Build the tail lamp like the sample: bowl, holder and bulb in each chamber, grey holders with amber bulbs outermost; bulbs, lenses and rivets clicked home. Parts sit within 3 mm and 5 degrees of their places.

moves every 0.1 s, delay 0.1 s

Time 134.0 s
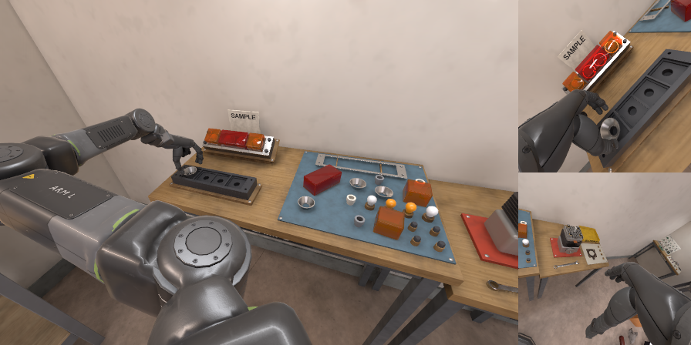C538 R599537249500600500593500537096t515488623i521606624m504606625r487607622l472604602e595520169 L431603399500600500441500419058t515490625i524417625m506417625r491460566l479461560e404544305 E569536

L554491492
L559491490
L558494490
L558495491
L557496492
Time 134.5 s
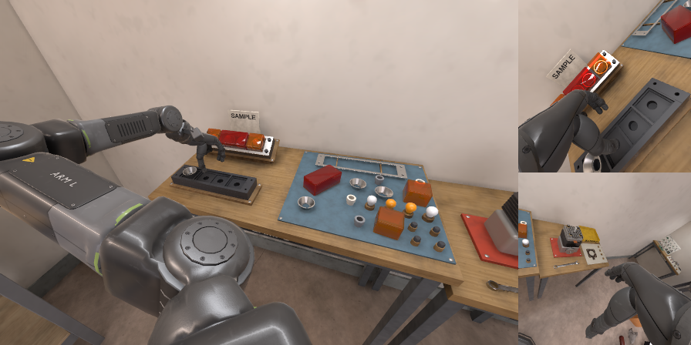C538 R599537249500600500593500537096t515488623i521606624m504606625r487607622l472604602e594520169 L457600395500600500441500419059t515491625i524416625m506416625r491460566l479461560e409532310 E569536

L558497492
L559497491
L559497491
L558497491
L558498491
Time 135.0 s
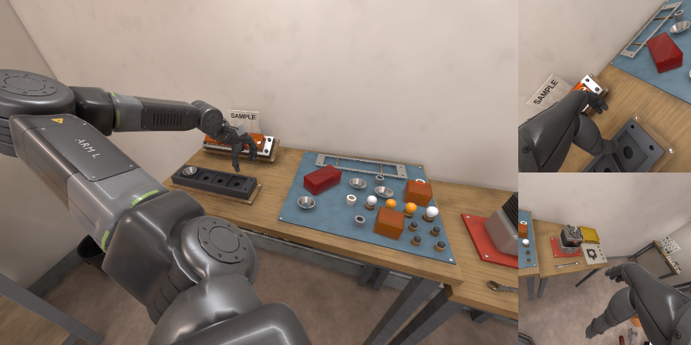C538 R598537249500600500593500537096t515488623i521606624m504606625r487607622l472604602e594520169 L485599392500600500441500419059t515491625i524416625m506416625r491460566l479461560e422520322 E569536

L558499491
L558499491
L558499491
L557499491
L556500491
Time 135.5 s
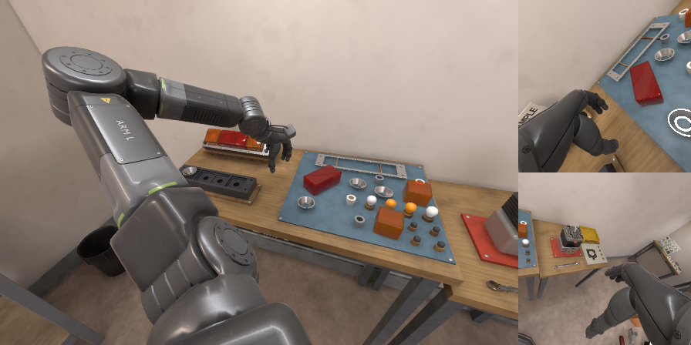C538 R598537249500600500593500537096t515488623i521606624m504606625r487607622l472604602e594520169 L514599388500600500441500419059t515491625i524416625m506416625r491460566l479461560e435522337 E569536

L557501491
L557502491
L558502491
L552502492
L546503493
